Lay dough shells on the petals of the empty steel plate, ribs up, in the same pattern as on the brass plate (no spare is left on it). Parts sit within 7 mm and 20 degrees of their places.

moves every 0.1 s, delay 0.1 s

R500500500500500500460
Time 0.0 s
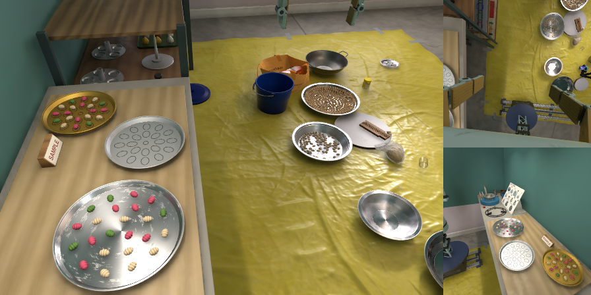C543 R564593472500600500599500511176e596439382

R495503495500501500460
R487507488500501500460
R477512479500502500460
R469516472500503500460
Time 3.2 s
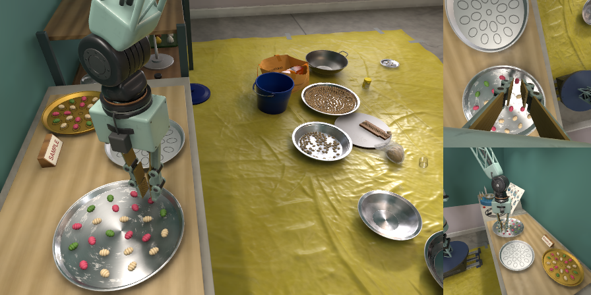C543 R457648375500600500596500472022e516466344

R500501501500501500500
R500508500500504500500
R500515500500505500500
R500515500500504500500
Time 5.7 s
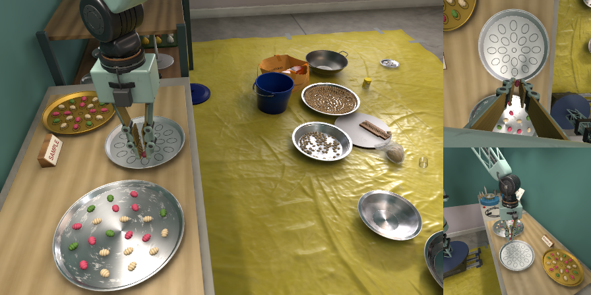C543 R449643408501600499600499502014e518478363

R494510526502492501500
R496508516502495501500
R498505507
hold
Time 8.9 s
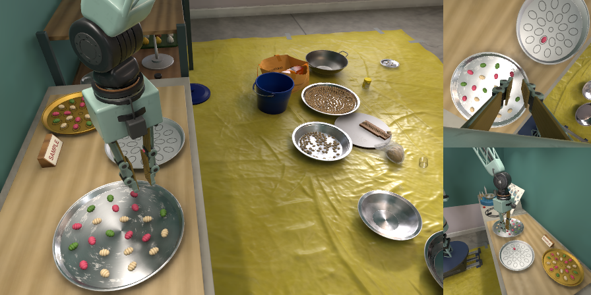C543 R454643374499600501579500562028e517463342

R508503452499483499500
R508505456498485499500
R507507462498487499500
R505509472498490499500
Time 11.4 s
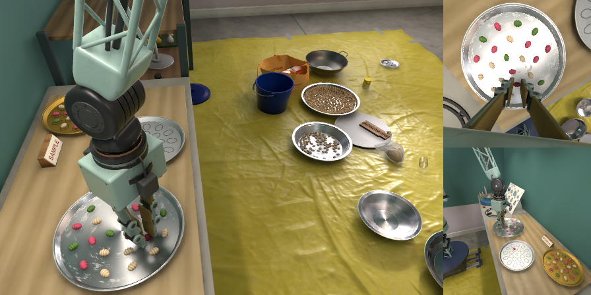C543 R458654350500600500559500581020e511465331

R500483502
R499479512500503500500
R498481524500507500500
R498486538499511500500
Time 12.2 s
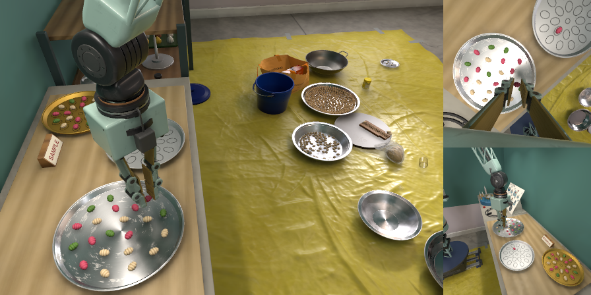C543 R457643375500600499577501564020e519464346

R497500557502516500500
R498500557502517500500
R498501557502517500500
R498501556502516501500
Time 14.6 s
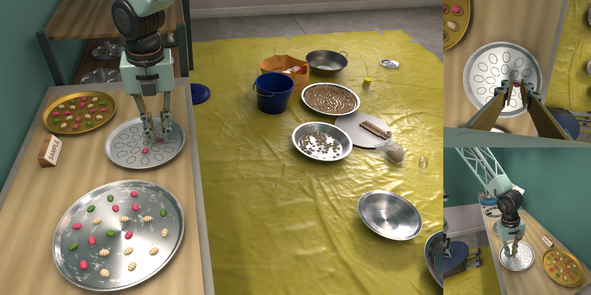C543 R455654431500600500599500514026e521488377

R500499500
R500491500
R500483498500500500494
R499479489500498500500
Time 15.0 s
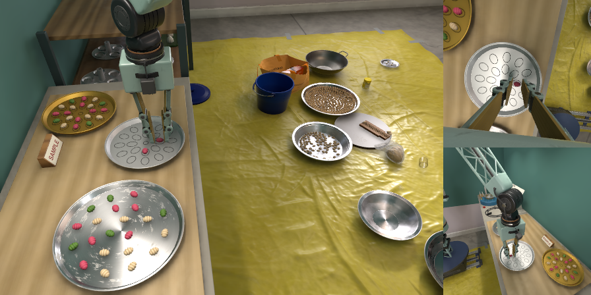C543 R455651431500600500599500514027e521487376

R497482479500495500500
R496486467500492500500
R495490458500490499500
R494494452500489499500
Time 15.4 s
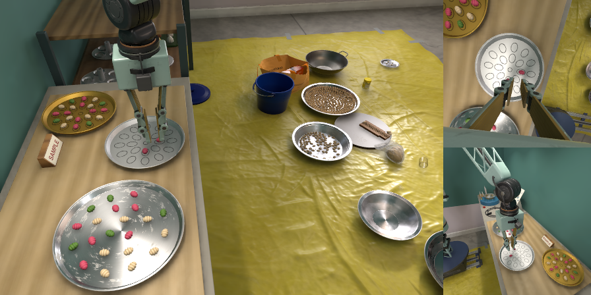C543 R454644420499600500597501522021e522478370

R494497450499489499500
R495499451499489499500
R495500451499489499500
R494501450499488500500
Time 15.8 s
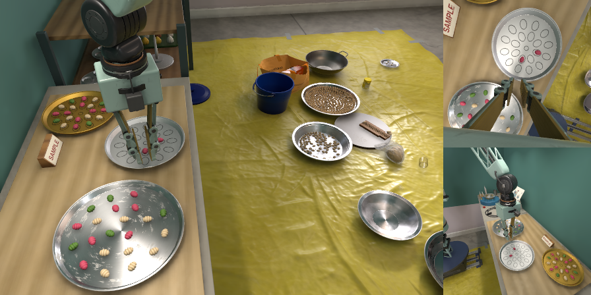C543 R451643396500600501592500540021e518470354

R494502452498488500500
R495505456498490499500
R496508461499491499500
R497509470499493500500
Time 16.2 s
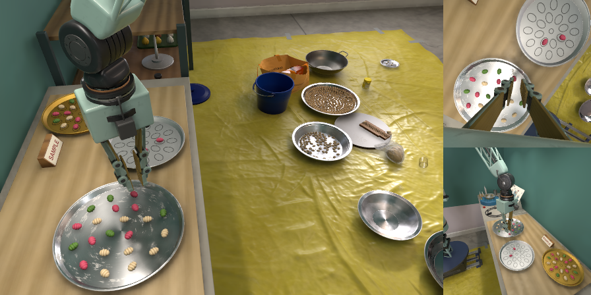C543 R448645376500600501584499555021e514468343

R498508481498496500500
R499505492
hold
hold
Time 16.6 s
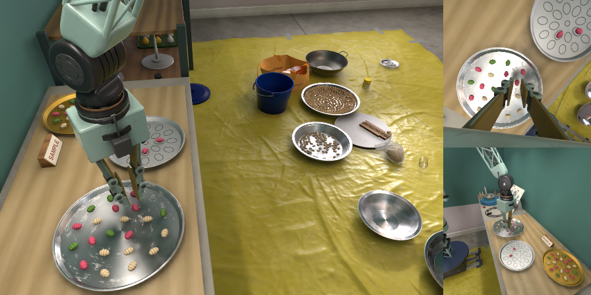C543 R448647371500600500582500558021e512469341

hold
R500509501500500500500
R500516501
R500517500
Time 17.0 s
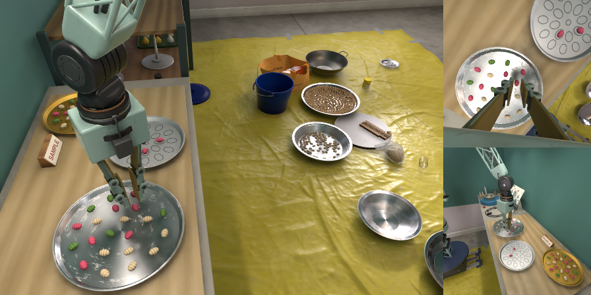C543 R448650371500600500582500558021e512469341

R500510500
R500505500
R500503500
hold
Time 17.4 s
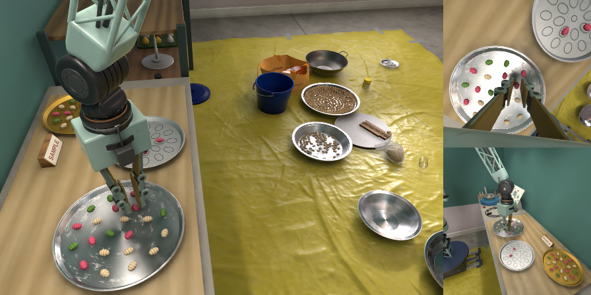C543 R448654371500600500582500558021e510473342

R500500500500500500493
hold
hold
hold
R500499500
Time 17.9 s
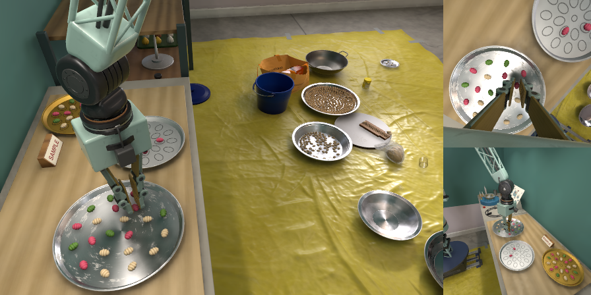C543 R448654371500600500582500558014e509473342

R500492500
R500483502
R500479510500502500500
R499481521500504500500
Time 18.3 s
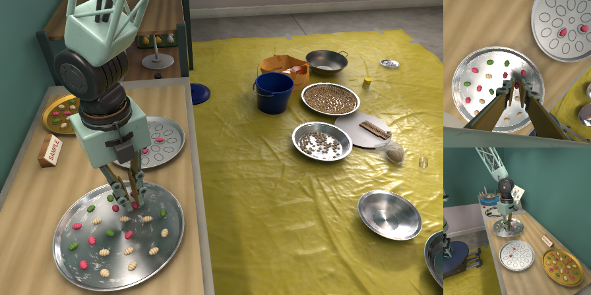C543 R448650372500600500582500558014e511471342

R497486533500506500500
R497490541499508500500
R497495546500509500500
R496498548500510500500
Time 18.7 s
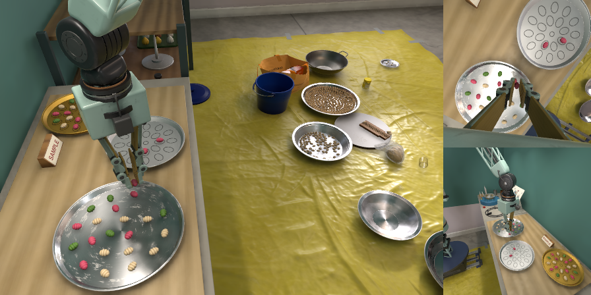C543 R447643387500600499587500549014e516471351

R496499548501510500500
R497501550501510500500
R496501548501509501500
R496501549502509501500
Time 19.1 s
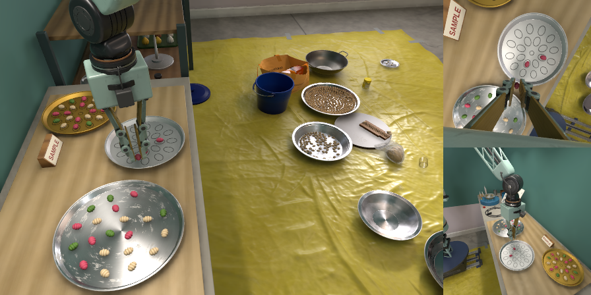C543 R446643408501600498594500535014e517479363

R497502548502510501500
R497502547502510501500
R497505545502509501500
R497508539501508501500
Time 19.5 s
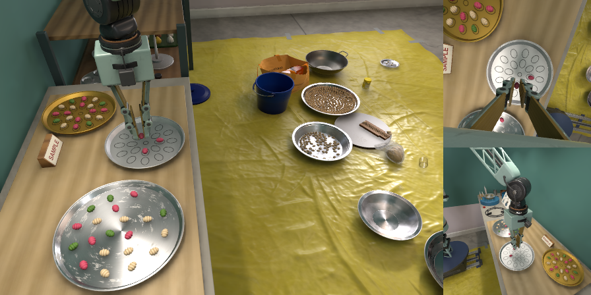C543 R444644429501600499598500521014e518488374

R497510529502505500500
R498509518502503500500
R499505507502502501500
hold
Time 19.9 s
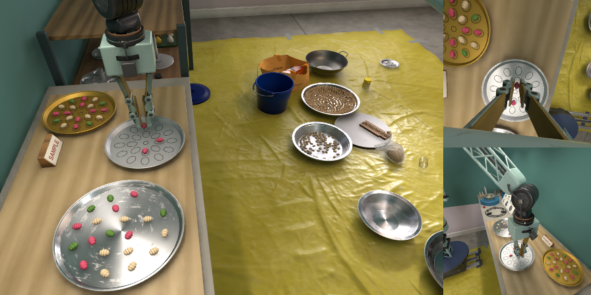C543 R443647439501600499599499514014e518495379

hold
hold
R500500500
hold
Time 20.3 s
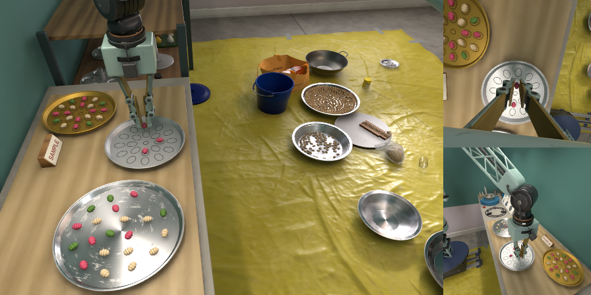C543 R444647440500600500599500513014e518494379

R500501500
R500509500
R500516500
R500516500
R500510500
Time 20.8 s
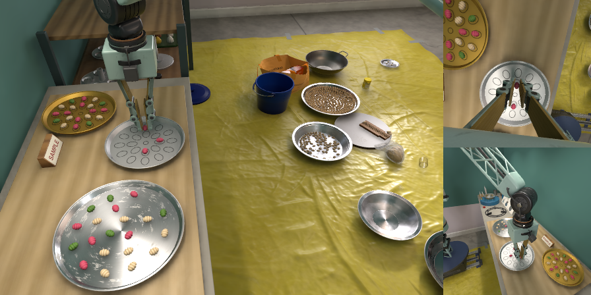C543 R444651440500600500599500513014e517497380

R500504500
R500503500500500500507
hold
hold
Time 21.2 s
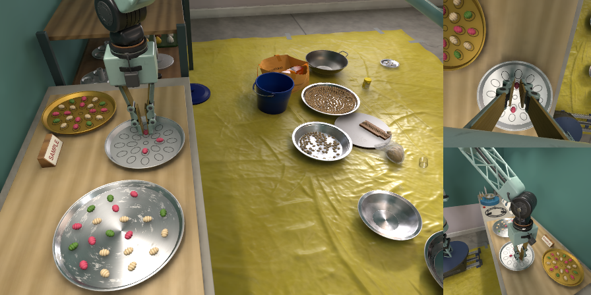C543 R444654440500600500599500513014e516499380

hold
R500499500
R500492500
R500483498500501500506
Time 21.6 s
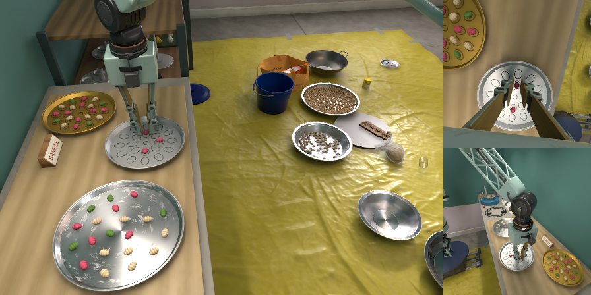C543 R444654440500600500599500513021e516498380

R500479489500504500500
R501481478500508500500
R501486466500512500500
R501489457500515500500
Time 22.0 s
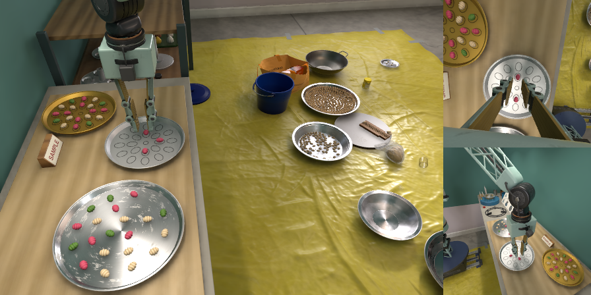C543 R444645431499600500600501502027e518488374

R501494451499518499500
R502497449499519499500
R502499450499518499500
R502499449499518499500
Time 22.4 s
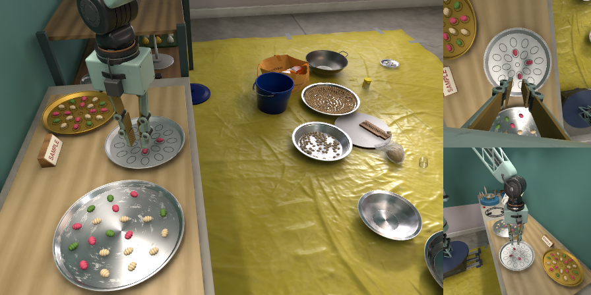C543 R444643412499600501597501478027e517480364

R501500449498519499500
R502502450498518499500
R502505454499517499500
R501508459499515499500
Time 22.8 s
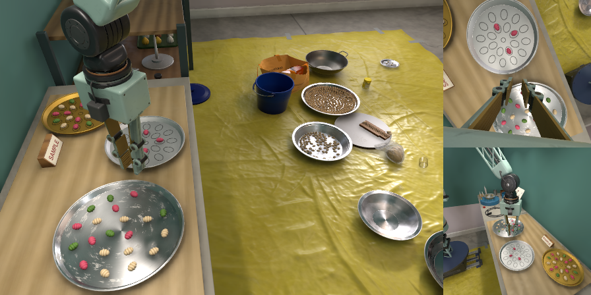C543 R445644388499600502586501449027e514471349

R500509470498511499500
R501508482498507500500
R501505492
hold
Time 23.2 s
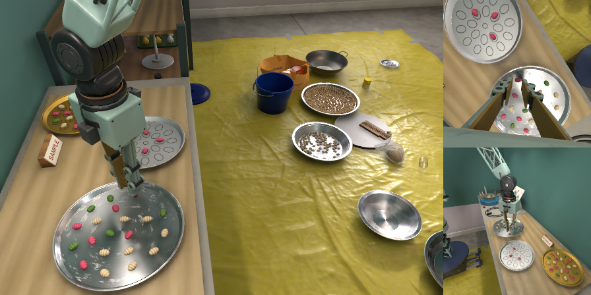C543 R446647379500600501579501439027e512471345

hold
hold
R499508500
R499516500500499500500
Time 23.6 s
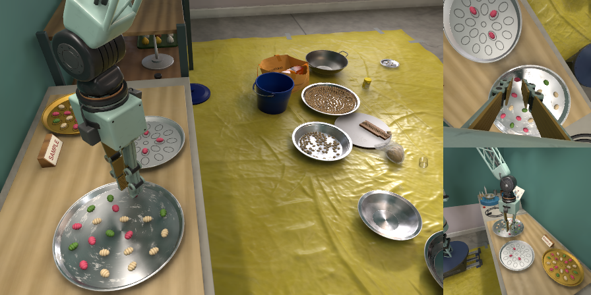C543 R445648379500600500579500439027e512471345

R500517500
R500510500500499500500
R500505500
hold
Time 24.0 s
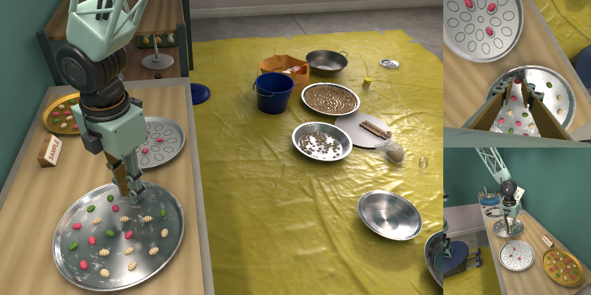C543 R445653379500600500580500440027e510475346

hold
R500500500500500500492
hold
hold
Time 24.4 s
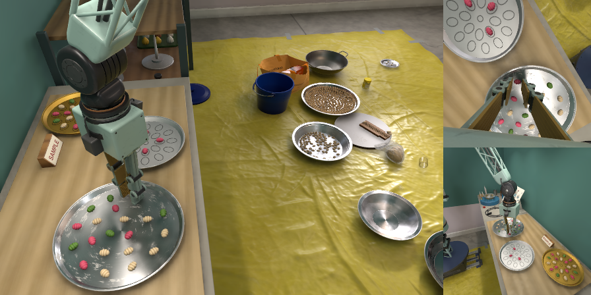C543 R445654379500600500580500441020e509476347

hold
R500499500
R500491500
R500483501
R498479508500496500500
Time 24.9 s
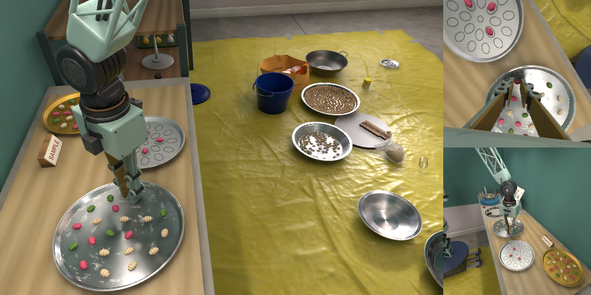C543 R445652379500600500580500441019e511473346

R496481517500492500500
R494486527500488500500
R493490533500485500500
R492495537500482500500
